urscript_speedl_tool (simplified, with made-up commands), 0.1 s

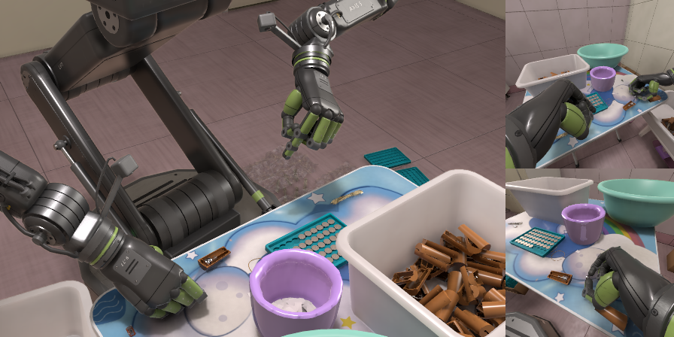R -87 624 565, 43 81 40, 69 -1 -72, 0, tips 18 35 106, 18 57 108, 7 43 69, -10 41 62, -21 40 56. L 58 505 741, -42 80 -42, -48 20 85, 0, tips 21 -44 81, 18 -48 125, 6 -44 75, -10 -40 66, -22 -39 60. Camera 624, 0 59 81, 100 0 0

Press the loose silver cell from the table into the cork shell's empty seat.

right: speedl(in_tool([0.000, 0.000, 0.000, 0.00, 0.00, 0.00]), a=5)
right: rq_move(236)
right: set_thumb([0.000, -0.015, 0.001])
right: set_index([-0.005, 0.015, 0.000])
right: set_middle([0.000, 0.000, 0.000])
right: set_ring([0.000, 0.000, 0.000])
right: set_little([0.000, 0.000, 0.000])
left: speedl(in_tool([0.000, 0.000, 0.000, 0.00, 0.00, 0.00]), a=5)
left: rq_move(255)
left: set_thumb([0.000, 0.000, 0.000])
left: set_index([0.000, 0.000, 0.000])
left: set_middle([0.000, 0.000, 0.000])
left: set_ring([0.000, 0.000, 0.000])
left: set_little([0.000, 0.000, 0.000])
